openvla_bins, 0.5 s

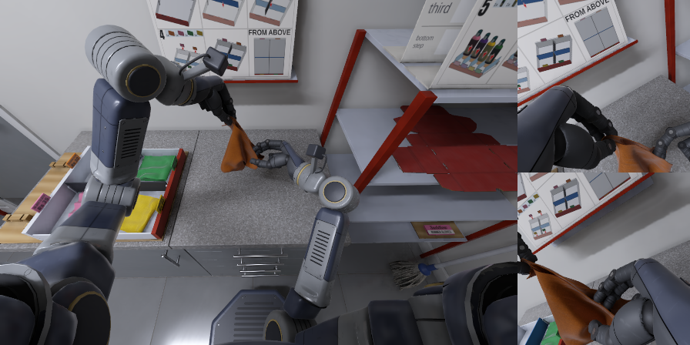R -8 -45 521, -93 3 37, 21 -77 60, 22, tips 15 30 124, 24 66 125, 6 66 124, -10 41 66, -21 39 59. L -73 -131 460, 32 50 80, -12 86 -49, 0, tips 15 -41 124, 24 -52 126, 6 -52 124, -10 -43 57, -22 -41 52. Base. Head 0 52. Camera 635, 0 -61 -79

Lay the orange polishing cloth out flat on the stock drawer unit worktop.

124 126 133 128 128 128 31 128 132 128 128 124 128 128 124 128 128 128 128 128 128 129 128 128 128 128 128 128 0 128 128 128 128 128 128 128 128 128 128 128 128 128 128 128 128 128 128 128 128
